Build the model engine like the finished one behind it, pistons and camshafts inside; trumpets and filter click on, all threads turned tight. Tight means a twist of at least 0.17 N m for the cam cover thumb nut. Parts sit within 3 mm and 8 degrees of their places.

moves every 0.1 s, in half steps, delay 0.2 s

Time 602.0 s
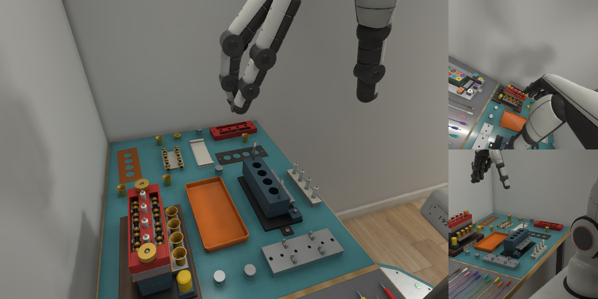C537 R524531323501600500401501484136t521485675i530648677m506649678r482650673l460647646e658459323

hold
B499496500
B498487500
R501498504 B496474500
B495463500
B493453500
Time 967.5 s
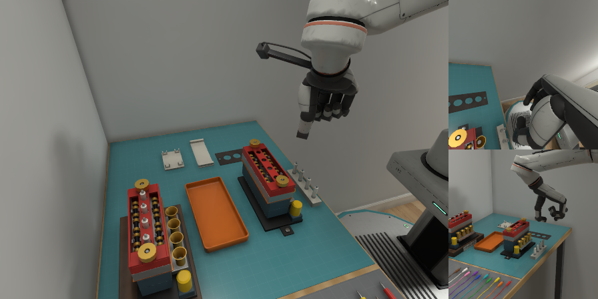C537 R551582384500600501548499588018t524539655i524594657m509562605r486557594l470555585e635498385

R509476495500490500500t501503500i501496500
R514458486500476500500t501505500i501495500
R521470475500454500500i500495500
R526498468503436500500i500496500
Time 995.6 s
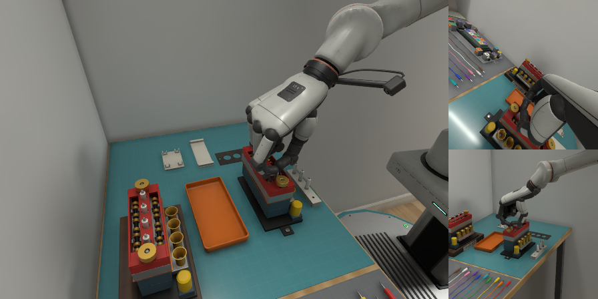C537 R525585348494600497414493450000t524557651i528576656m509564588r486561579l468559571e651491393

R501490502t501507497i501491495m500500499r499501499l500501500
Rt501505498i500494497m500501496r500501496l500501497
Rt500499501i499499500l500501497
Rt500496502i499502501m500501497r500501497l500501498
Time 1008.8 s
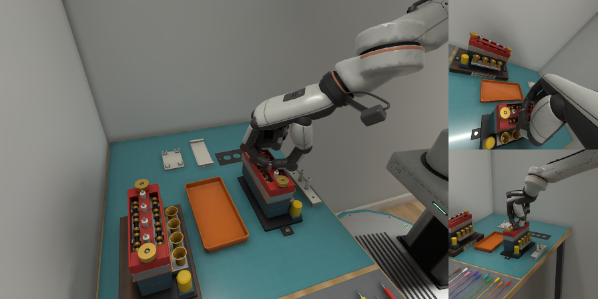C537 R525589356495600502405494530000t524554653i526577656m509564589r486561579l468559572e651492389

R504530502
R504534502
R504538502
R504542502502500496500t504527486
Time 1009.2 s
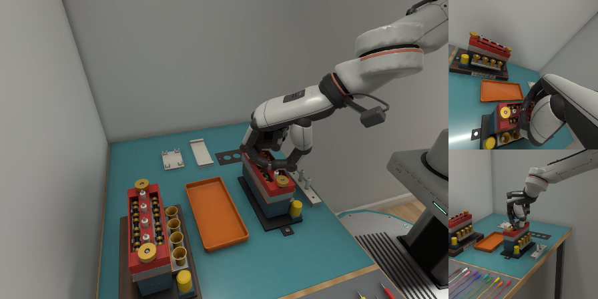C537 R525589356494600501405494530000t524554653i527577655m509564589r486561579l468559572e651492389

R500500500502500499500
hold
hold
R501504502
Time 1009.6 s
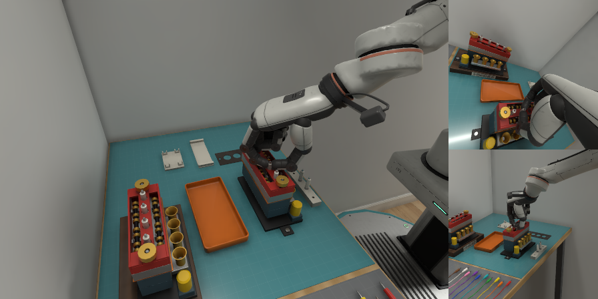C537 R524589356494600501405494530000t523554654i526577656m509564589r486561579l468559572e651492389

hold
hold
R504500502500500497500
R504496502
hold
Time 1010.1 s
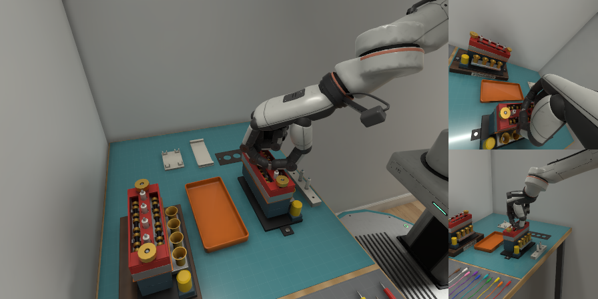C537 R525589356495600502405495530000t523554654i526577656m509564589r486561579l468559572e651492389

hold
Rt503514493i503486492
Rt500499500i500499500
Ri499501500
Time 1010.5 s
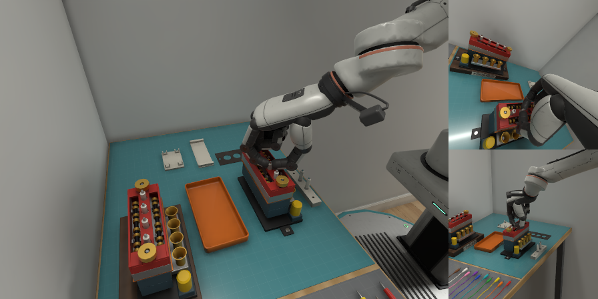C537 R525588356496600502405495530000t523554654i528577656m509564589r486561579l468559572e651492389

Rt500498500
Rt500499499i499502499
Rt501498499i499502499
Rt501493500i498509499m500499506r500498505l501498504
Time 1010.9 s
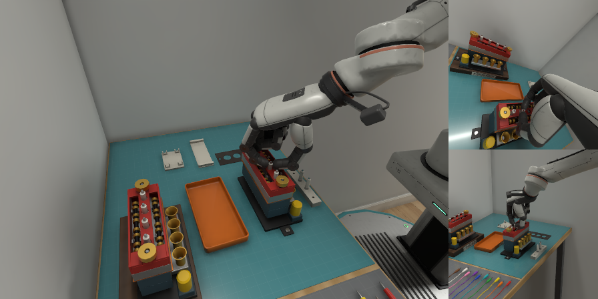C537 R525588356496600502405495530000t522551654i527579656m509564589r486561579l468559572e651492389

Ri498508500m500499508l501498505
Rt501497501i499505501m499500508r500496506l501497505
Rm499500508r500499508l501499506
Rm500499507r500499506l501499505
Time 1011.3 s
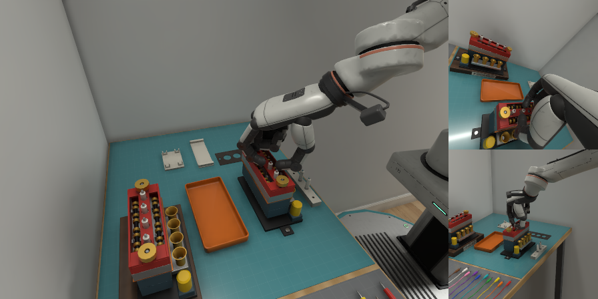C537 R525588356496600502405495530009t524545654i525588656m509563597r486558585l469556577e651492389

Rm500499505r500501505l501500505
R507482505500494500500m500500503r500500503
R517456512500484500500m500500502r500500503
R528450518500476500500l500500501
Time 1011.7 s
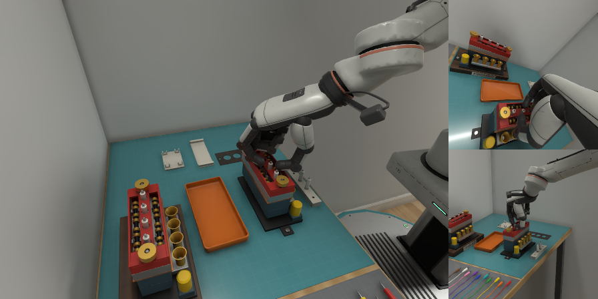C537 R525587356496600502404495528008t524545655i525588657m509561604r486557592l470555584e652491389

R535472523500466500500
R536492525500460500500
R534496526500460500500
R532500523499462498500
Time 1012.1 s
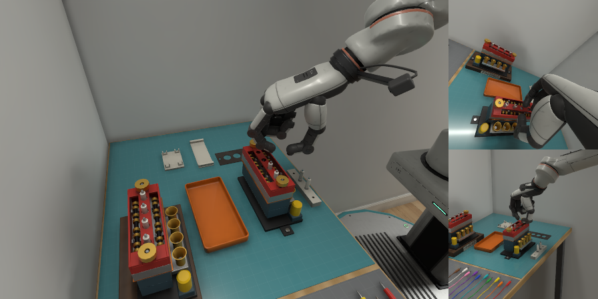C537 R532581361495600501400495504008t524545655i525588657m509561605r486557594l469555584e663489395

R526506520499464498500
R525510518497466500500
R524510517497466500500
R521510516499466498500
